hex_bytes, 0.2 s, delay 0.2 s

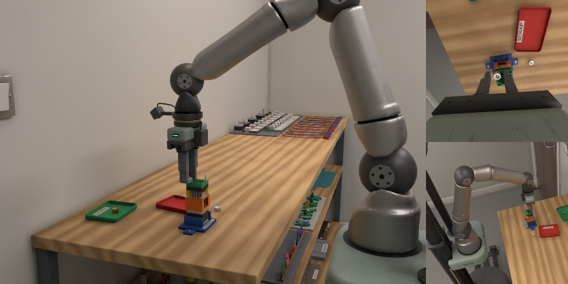R -58 287 1015, 0 100 0, 43 0 90, 29. Camera 414, 0 20 98, 100 0 0

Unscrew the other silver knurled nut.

7FC7FC8027FE7FED65BD8
